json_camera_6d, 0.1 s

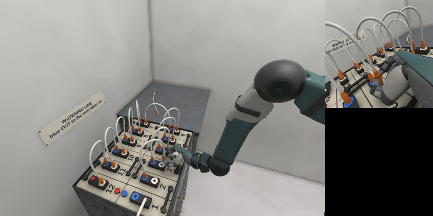R 1 230 679, -89 45 12, -20 -59 78, 1, tips 18 34 107, 18 56 109, 6 45 62. Base. Camera 1479, -1 -84 -54
{"arm": {"position": [0.001, 0.230, 0.679], "rotation": [-0.419, -0.669, -0.614, -0.197, -0.593, 0.780], "gripper": 0.001, "thumb": [0.018, 0.034, 0.107], "index": [0.018, 0.056, 0.109], "middle": [0.006, 0.045, 0.062]}, "base": [0.000, 0.000, 0.000]}

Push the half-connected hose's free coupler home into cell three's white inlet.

{"arm": {"position": [-0.008, 0.232, 0.684], "rotation": [-0.395, -0.623, -0.675, -0.211, -0.653, 0.727], "gripper": 0.000, "thumb": [0.018, 0.056, 0.091], "index": [0.025, 0.028, 0.084], "middle": [0.006, 0.045, 0.062]}, "base": [0.000, 0.000, 0.000]}
